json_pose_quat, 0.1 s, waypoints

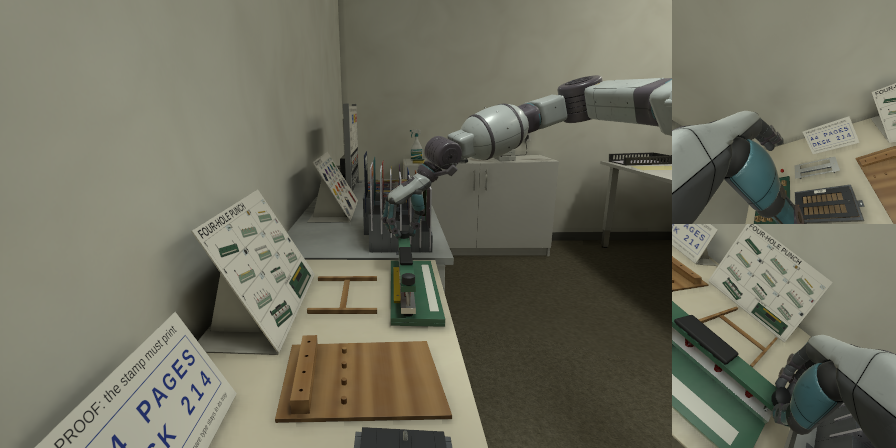R 584 -644 122, 0 0 -100, 100 -5 0, 21, tips 21 37 153, 34 79 154, 9 77 154. L 724 149 589, 0 0 -100, -99 -12 0, 119, tips 22 14 152, 30 -130 154, 6 -130 154. Camera 868 541 479, -7 -96 -26, -100 8 -4
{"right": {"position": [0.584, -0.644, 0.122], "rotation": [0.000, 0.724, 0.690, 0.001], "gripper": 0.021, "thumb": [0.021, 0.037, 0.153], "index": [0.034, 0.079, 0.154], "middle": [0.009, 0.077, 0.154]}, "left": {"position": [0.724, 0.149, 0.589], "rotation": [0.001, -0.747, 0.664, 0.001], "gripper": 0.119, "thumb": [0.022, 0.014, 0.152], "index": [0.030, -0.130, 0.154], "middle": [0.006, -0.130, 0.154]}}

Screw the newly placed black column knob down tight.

{"right": {"position": [0.586, -0.644, 0.122], "rotation": [0.002, 0.800, 0.600, 0.000], "gripper": 0.006, "thumb": [0.023, 0.048, 0.150], "index": [0.033, 0.074, 0.153], "middle": [0.009, 0.072, 0.152]}, "left": {"position": [0.725, 0.149, 0.590]}}
